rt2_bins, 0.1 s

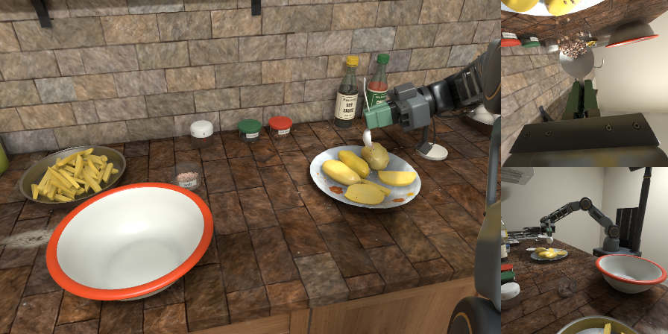R 571 -103 169, 20 92 -32, -98 21 0, 5. Camera -62 287 526, 81 -16 -57, -21 -98 -1

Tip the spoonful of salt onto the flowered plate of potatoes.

0 127 126 131 139 125 128 254
